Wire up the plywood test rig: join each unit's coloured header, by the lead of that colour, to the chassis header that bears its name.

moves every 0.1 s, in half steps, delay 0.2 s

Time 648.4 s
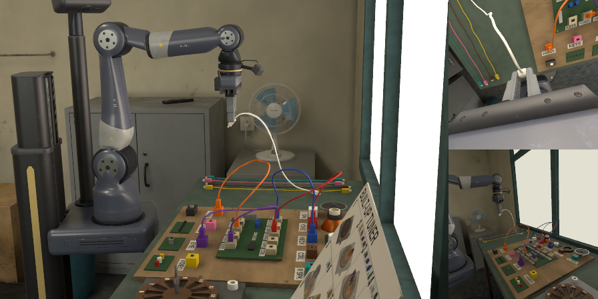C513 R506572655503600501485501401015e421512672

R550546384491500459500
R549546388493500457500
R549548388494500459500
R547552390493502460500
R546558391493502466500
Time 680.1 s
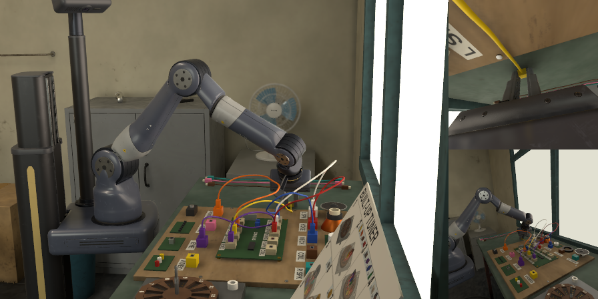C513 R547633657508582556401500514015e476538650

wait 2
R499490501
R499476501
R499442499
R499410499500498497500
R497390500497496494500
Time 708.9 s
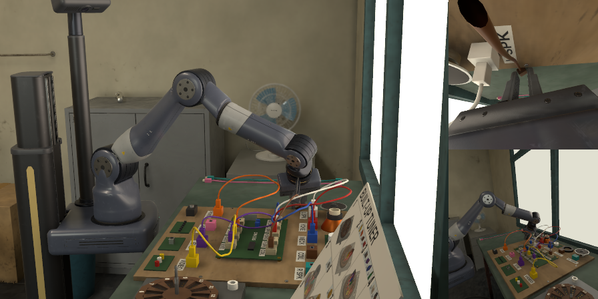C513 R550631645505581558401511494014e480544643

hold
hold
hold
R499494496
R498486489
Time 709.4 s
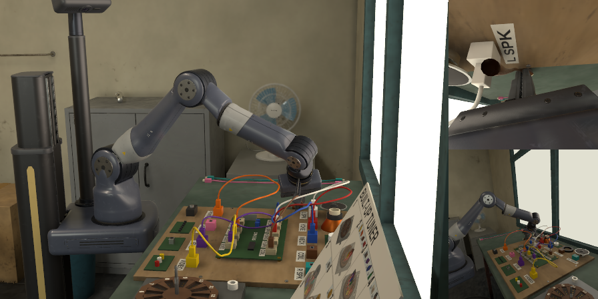C513 R551632646506581559401511494001e480545643

R498476483
R496472481500500500525
R495474483
R496482487
R499490493
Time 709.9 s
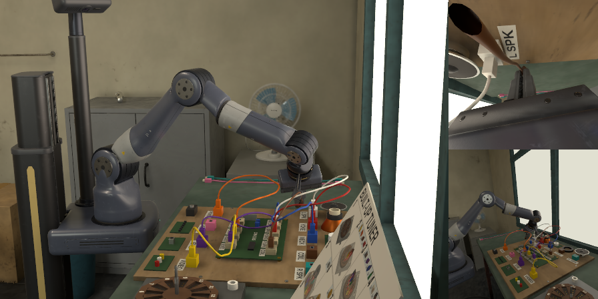C513 R551627642506581559401511494008e479544642

hold
R499498501
R499498501
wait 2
R496508501507514496506
R494516505513524496500
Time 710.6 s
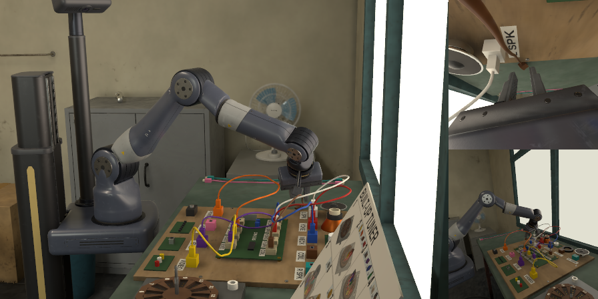C513 R551625641506581559401511494026e478544642

R495520513509516497500
R501524518
R502524520
R501520516
R501518513
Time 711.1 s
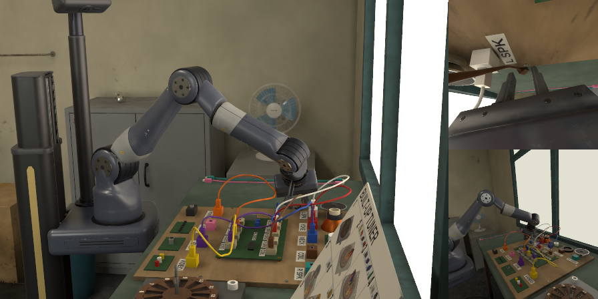C513 R551630644514577562401513506032e477543641

R502518514500502500468
hold
R502518514
hold
hold
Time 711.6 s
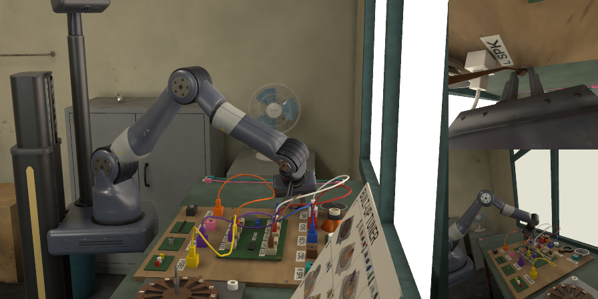C513 R549631644513578562401512506017e477543642

hold
hold
hold
hold
hold
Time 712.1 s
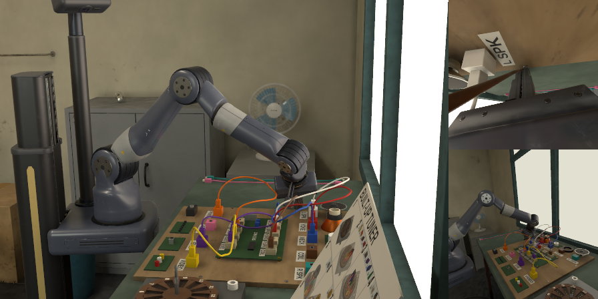C513 R551632646514577562401513507001e478543642

R500506500
hold
R500506500500500500527
hold
R499506499
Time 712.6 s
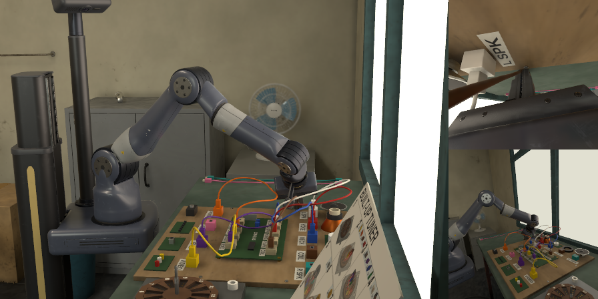C513 R551632646515577562401514507001e478543642

hold
hold
hold
hold
hold
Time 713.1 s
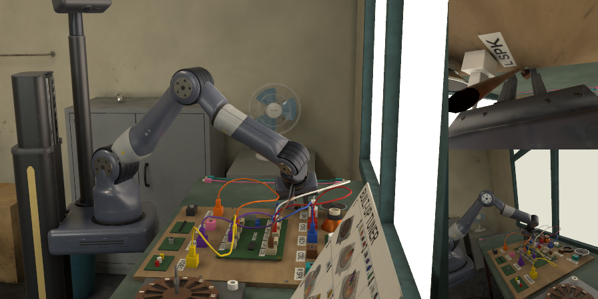C513 R552632646515577563401514507027e478543642

R489504500492498494500
R483506502488498487500
R486508508492498491500
R493508513
R498504513
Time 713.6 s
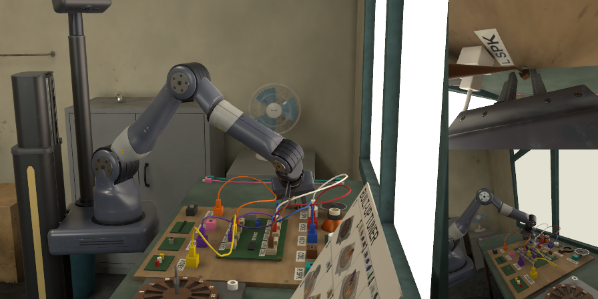C513 R550633647520579559402520506027e476540644

R498504513
R498504510500500500472
hold
hold
hold
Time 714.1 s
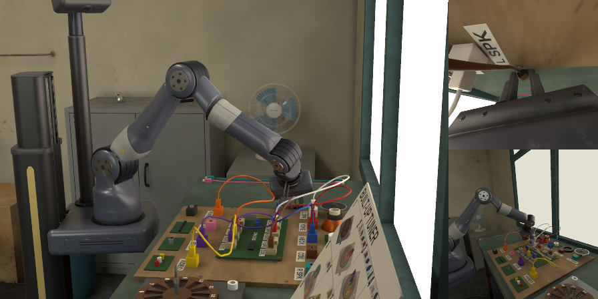C513 R549633648519579558402520505018e475539645

hold
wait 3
R501490501
R501474501
R499440501
R497408500497498497500
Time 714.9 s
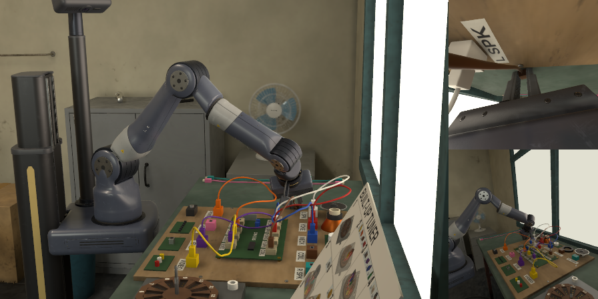C513 R550632649519579558402520505015e475539645

R497384500493494490500
R499376499489490483500
R498388486485486476500
R498404469480482470500
R496422438473476465500
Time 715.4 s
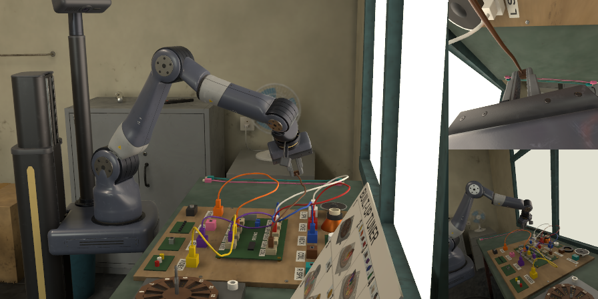C513 R550605648524581554404530499015e465529650

R497440407467474462500
R498454387463472461500
R497468380459472462500
R495476375456472462500
R497482374453472465500
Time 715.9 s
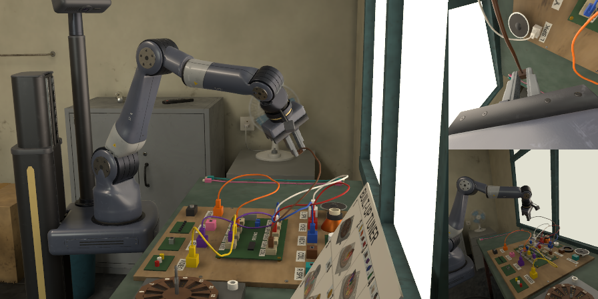C513 R549587626541583537424554464015e455524649

R497486374451472469500
R497490374451472472500
R495496373447472473500
R495500373446474474500
R497506377445476480500
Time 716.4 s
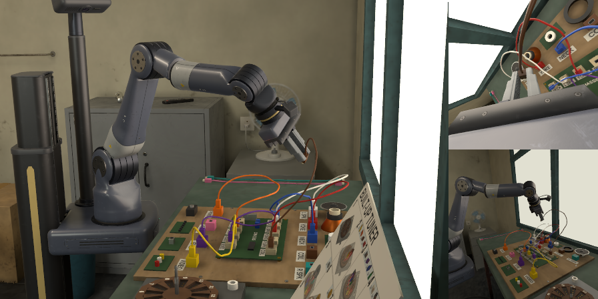C513 R548583590559579515456547424015e452526641

R498516381445478483500
R497534404454482486500
R498554431464486490500
R500578465472490493500
R500596489479494495500
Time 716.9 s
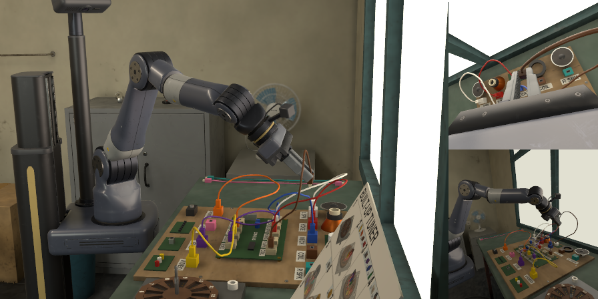C513 R547589560571570493480511403015e453531629

R499600501489496497500
R498594504
R499572501
R499552501
R499530501
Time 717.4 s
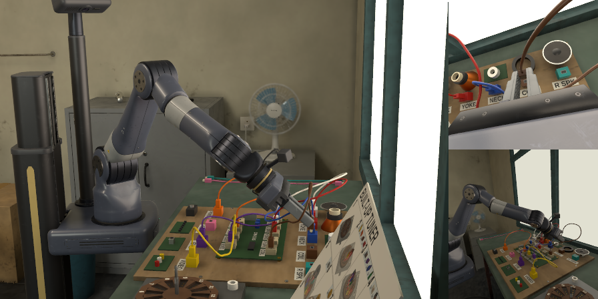C513 R547614557574567488485499401015e456537624

R499514501
hold
hold
hold
hold
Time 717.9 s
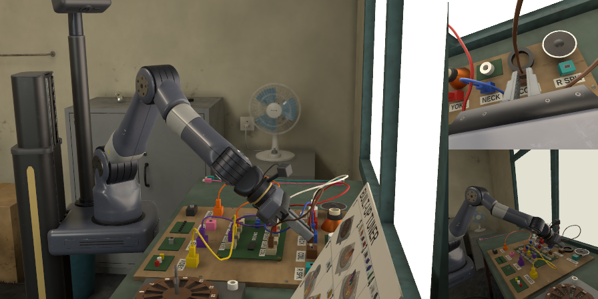C513 R547620557573567488485499401015e458540622

hold
R500498503
hold
hold
hold
hold
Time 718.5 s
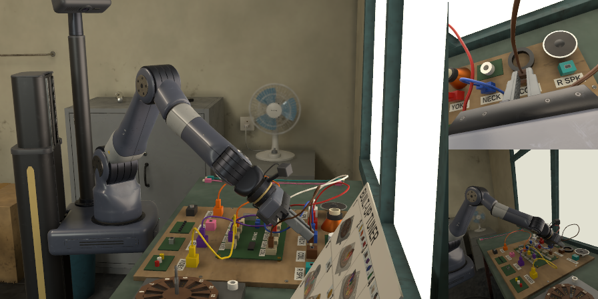C513 R547620557573567488485499401015e458540622

R504502504
R507506507
R504506507
R500506503500500500500
R499508501
R499510501
R500516500
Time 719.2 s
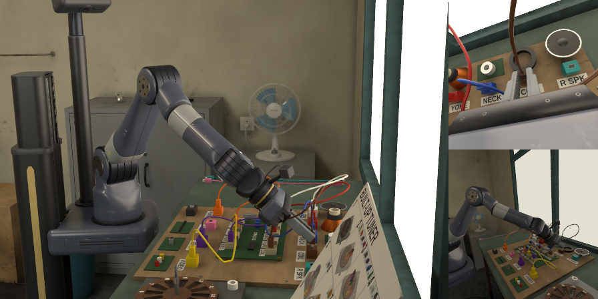C513 R548621558573567488485499401015e459540622

R500524500
R501532501
R501538501
hold
hold
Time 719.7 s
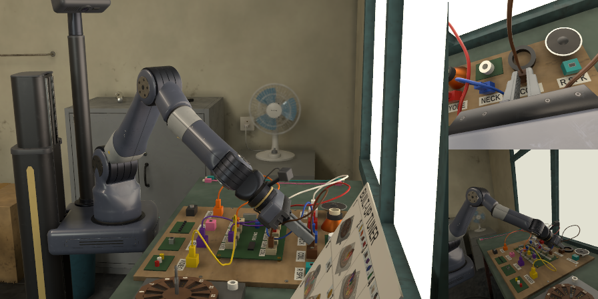C513 R548623558574566488485499401015e459541621

R501518501
R501508501
R501502501
R501496501
R501494501
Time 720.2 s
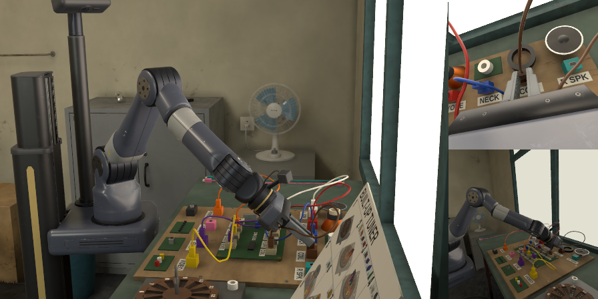C513 R548624558574566488485499401015e459541621

hold
hold
hold
hold
hold
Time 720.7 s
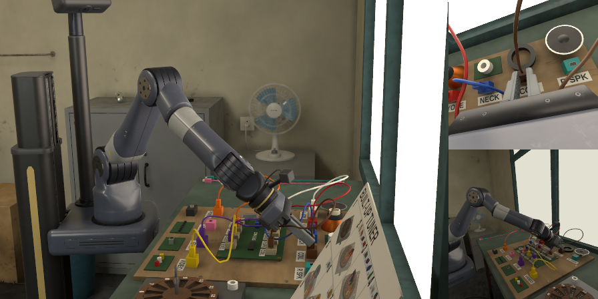C513 R548624558573567488485499401015e459541621

hold
R500494500500500500510
R500494500500500500509
hold
hold
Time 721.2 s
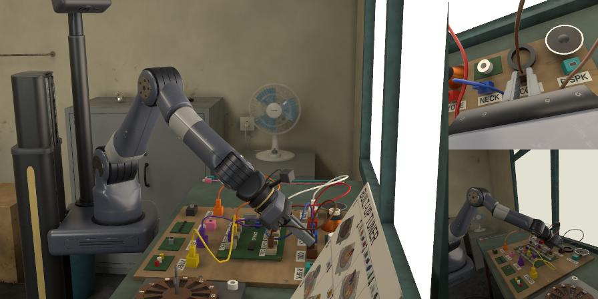C513 R548623558573568488485499401020e459541621

R497498503
R491494503
R481482504
R460456507
R443428510
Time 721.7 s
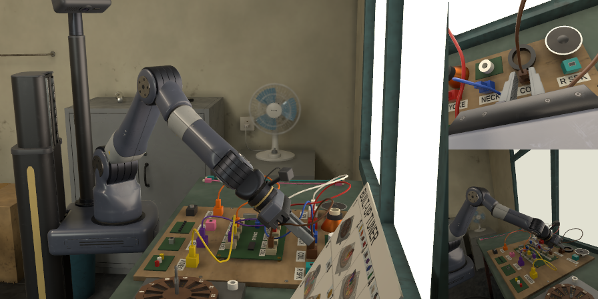C513 R547622558573567488485499401024e459540622

R443406510
R452398510
R468406513501498504500
R484424524501498507500
R487444553501500513500
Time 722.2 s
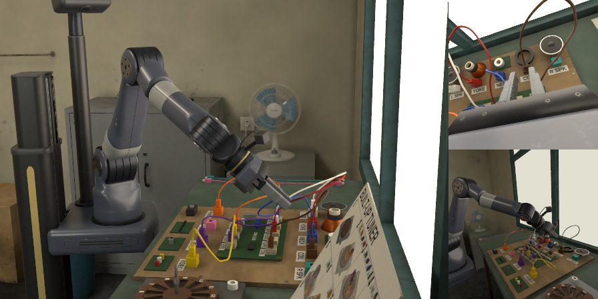C513 R534600561573568488485499401024e447528630

R482458586501500518500
R478472605505500526500
R474482615506500533500
R474488621505500537500
R474492621506500538500
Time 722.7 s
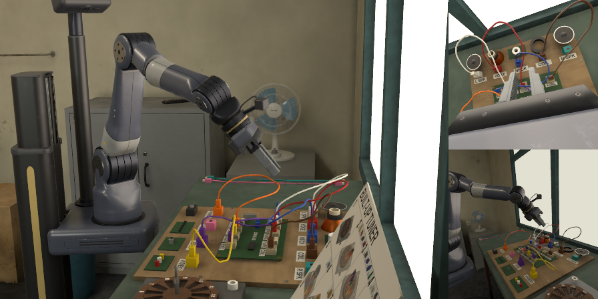C513 R529588581560580490486499401024e440519645

R474498621507500540500
R474500621506498541500
R472502622506498541500
R472502622507500540500
R474504621507500540500
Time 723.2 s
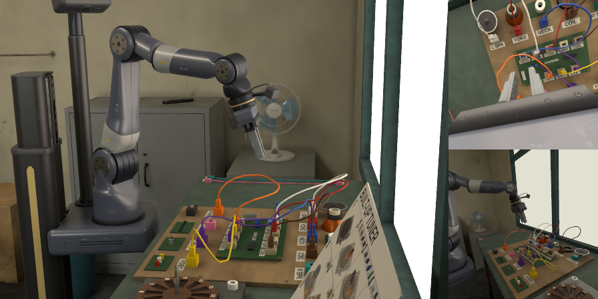C513 R522586614527596494486498401024e435515660

R475504622507498540500
R474506624507498540500
R474508621507500537500
R474510624507500537500
R474512624507500534500
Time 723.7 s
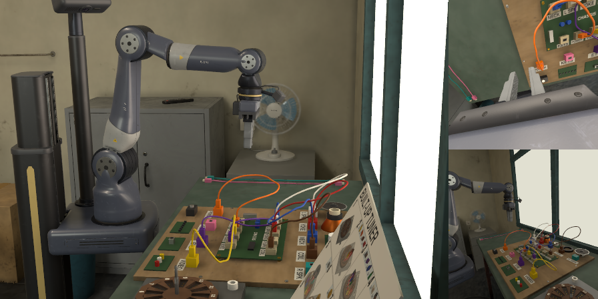C513 R515587647491600499487498401024e438515667

R474516621509500533500
R471518621510500531500
R471522618510500531500
R470528619510502534500
R470536619512502536500
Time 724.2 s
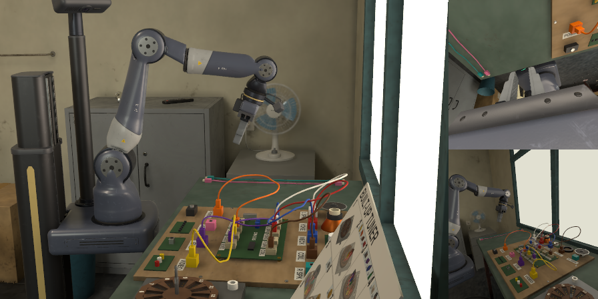C513 R507591680461592505487499401024e447517673

R468542615510502534500
R468550609509502530500
R467560605508502526500
R468572591507502519500
R468580577505500511500
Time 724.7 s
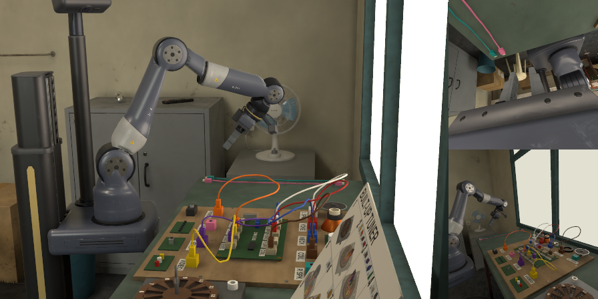C513 R499602711436576511485502401024e460524683

R471580557503500509500
R478574538501500507500
R484560518501498510500
R488546508500496511500
R494526503500496508500
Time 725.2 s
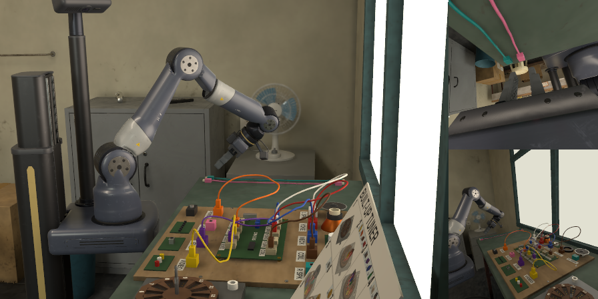C513 R492623727428568512485501401024e469532694

R497510500
hold
R499500499
hold
hold
hold
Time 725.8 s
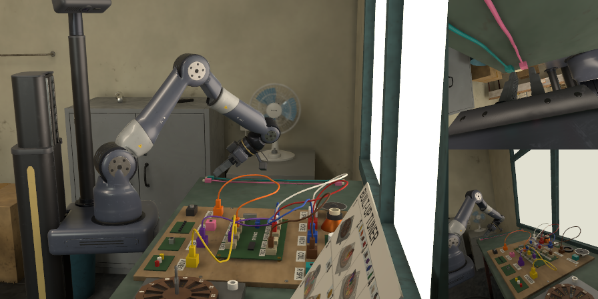C513 R491628728424564510487500401024e474537697

hold
R499498496
R497500494
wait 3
R494502500500502500500
R487508501500504500500
R482514501
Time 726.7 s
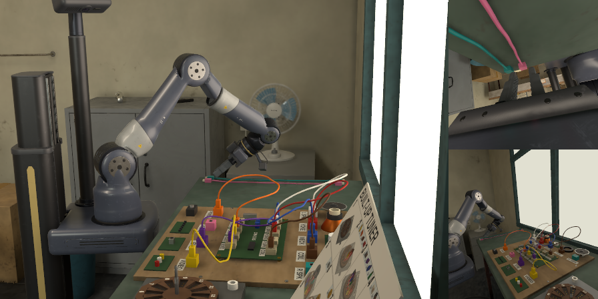C513 R490628728424564510487500401024e474537697

R477518502
R477516502
R482514501
R489508500
R493504498
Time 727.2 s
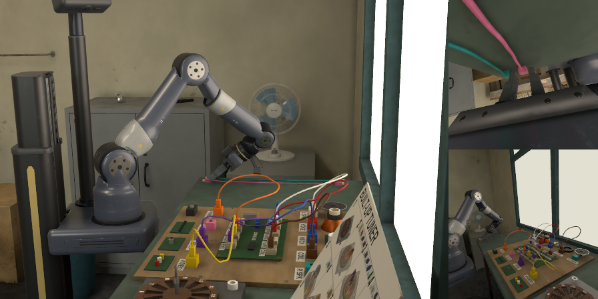C513 R486632728424564511486500401024e474536698

hold
hold
R499500499500500500476
hold
hold
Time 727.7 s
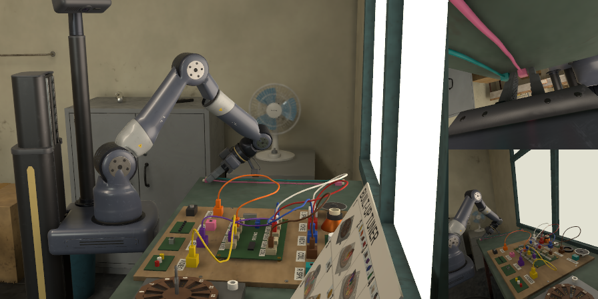C513 R484634728424564511486500401023e473536698

hold
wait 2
R499488499
R499474499
R501440499500502497500
R507408499500502494500
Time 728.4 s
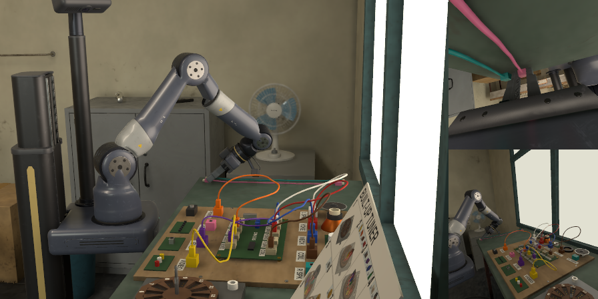C513 R484633728424564511486500401015e473536698

R510386496502502487500
R514376495502504482500
R517372495501504475500
R520374495499504470500
R523376489498502466500
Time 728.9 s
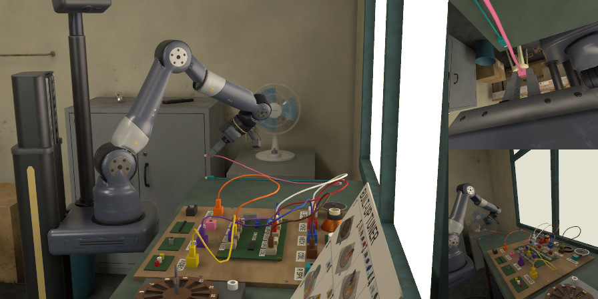C513 R487608728431571513483502401015e459525691

R525382477497502462500
R524400453494502462500
R526420426493500463500
R526446399493498463500
R523472382490498463500
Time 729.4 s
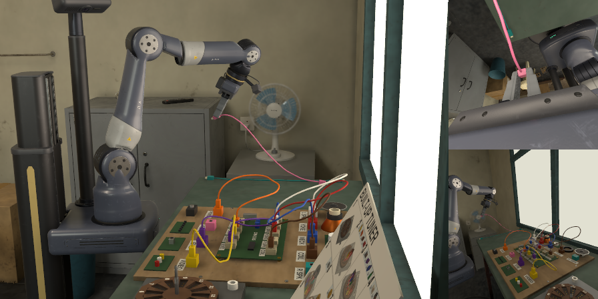C513 R493575722459590512482505402015e440515682

R521494373488498464500
R518508373488498467500
R516520375490500469500
R515526376491500470500
R514532374491500470500
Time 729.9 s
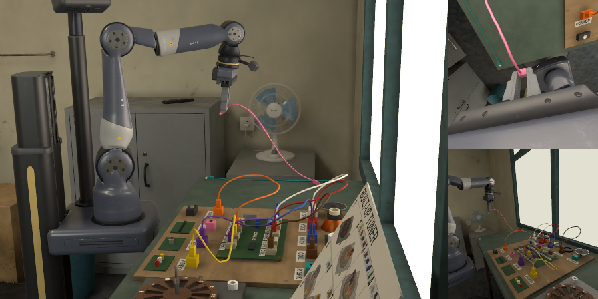C513 R500568691491600504485503401015e422512674

R512536376491500467500
R512540379493500463500
R512540379493500460500
R514542377493500460500
R513544380494500462500
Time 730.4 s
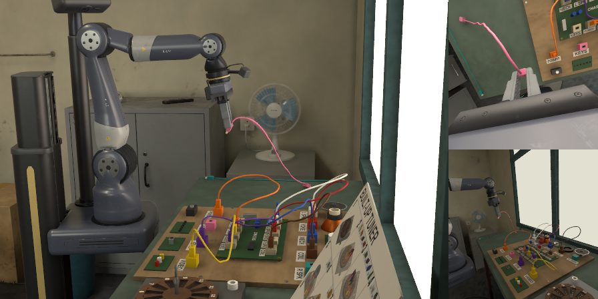C513 R503577657522598498485501401015e408512674

R513548380494502462500
R512550382494502464500
R511556383494502473500
R510560394495502480500
R507568422498502486500
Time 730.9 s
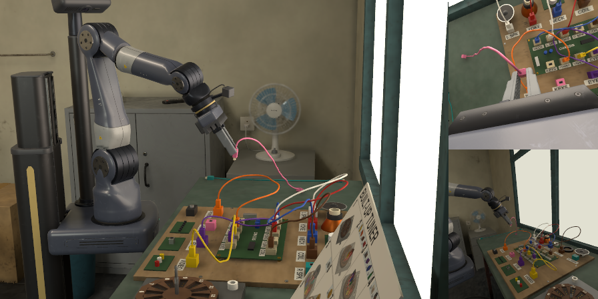C513 R506589625555583493486501401015e411512677

R503574453
R502580482
R500582494499500499500
R500570500
R500552500
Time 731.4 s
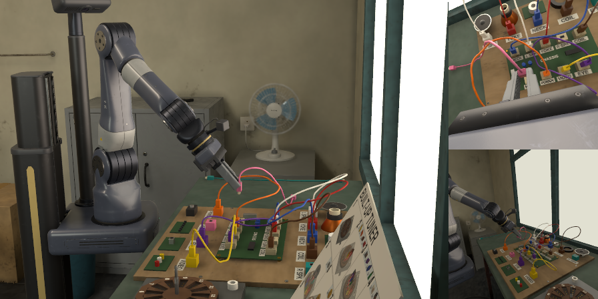C513 R508607607563577491485501401015e425513664

R499532501
R499514501
R500504500
hold
R500500500
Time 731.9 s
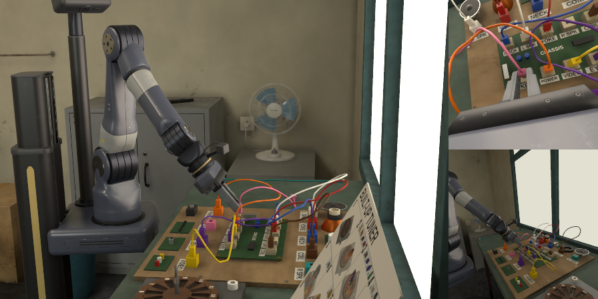C513 R508620607563577490485500401015e431514657

hold
hold
R499504501
R497510503
R499512501
R500510500
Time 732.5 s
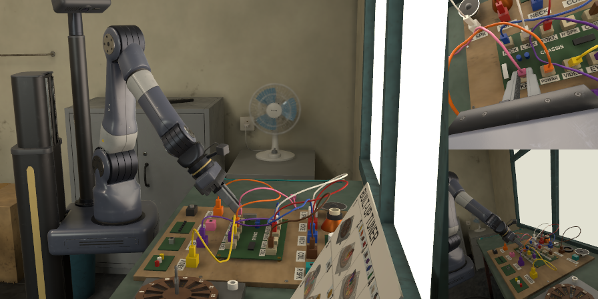C513 R508620607563577490485500401015e431515657

R500508500
R500510500
R500516500
R500524500
R500532500
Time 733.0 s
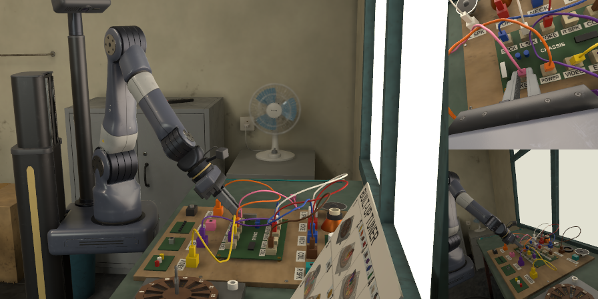C513 R508623607564576490485500401015e432515655

R500536500501500504500
R500530500
R500528500
R499520501
R499510501
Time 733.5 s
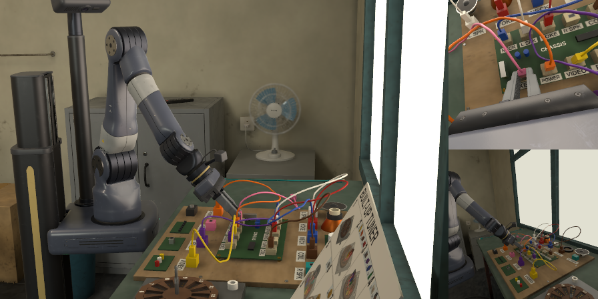C513 R508624607566575490485500401015e434515653

R499502501
R500496500
hold
hold
R499496501500500500510
